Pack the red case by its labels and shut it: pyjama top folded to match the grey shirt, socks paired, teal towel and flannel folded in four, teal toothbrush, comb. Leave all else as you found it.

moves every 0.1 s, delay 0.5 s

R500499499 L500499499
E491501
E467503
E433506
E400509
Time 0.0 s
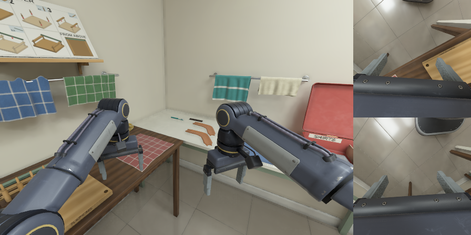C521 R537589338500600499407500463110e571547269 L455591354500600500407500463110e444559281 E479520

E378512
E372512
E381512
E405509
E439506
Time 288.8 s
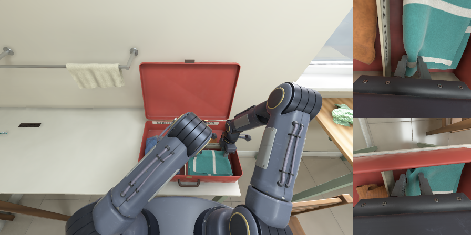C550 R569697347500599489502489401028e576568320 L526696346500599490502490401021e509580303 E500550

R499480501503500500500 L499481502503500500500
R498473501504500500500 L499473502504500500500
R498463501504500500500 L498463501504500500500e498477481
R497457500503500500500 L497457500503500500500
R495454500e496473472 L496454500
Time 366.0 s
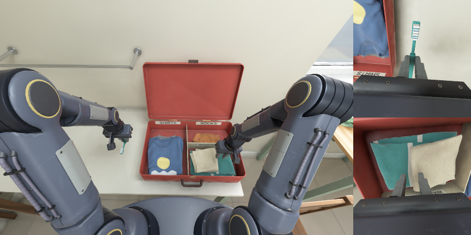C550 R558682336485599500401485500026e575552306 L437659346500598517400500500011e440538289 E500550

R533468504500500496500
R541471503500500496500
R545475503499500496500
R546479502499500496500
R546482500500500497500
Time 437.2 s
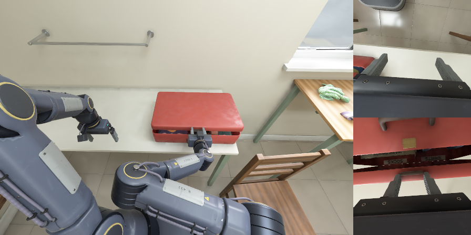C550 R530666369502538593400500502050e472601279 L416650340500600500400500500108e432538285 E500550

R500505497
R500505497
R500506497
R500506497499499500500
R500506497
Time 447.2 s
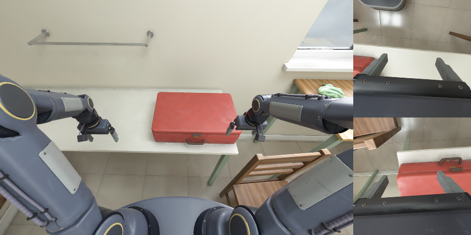C550 R575645347499599515400500499110e581538276 L415650340500600500400500500108e431538285 E500550

done
